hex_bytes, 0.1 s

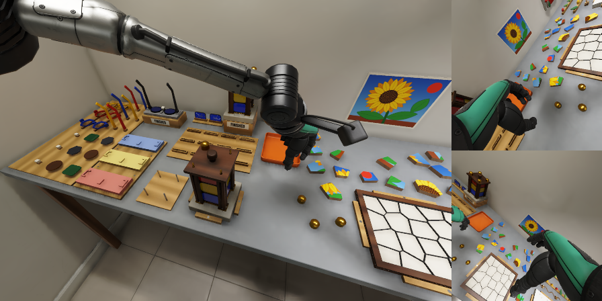R 409 43 188, 0 100 1, 16 -1 99, 96, tips 15 -12 123, 21 106 124, 4 106 125, -13 107 122, -28 104 102. L 157 313 302, -1 100 -1, -71 -1 -70, 37, tips 15 -21 124, 24 -73 126, 6 -73 125, -10 -41 66, -21 -39 59. Base. Head 9 33. Camera 462, -2 68 73, 100 3 0

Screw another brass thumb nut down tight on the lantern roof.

8008008008008008000008008008008008008008008008008008008008008008008A57E38E87FF80A7059C8800800800800800800800800800800800800800800800800800800800800
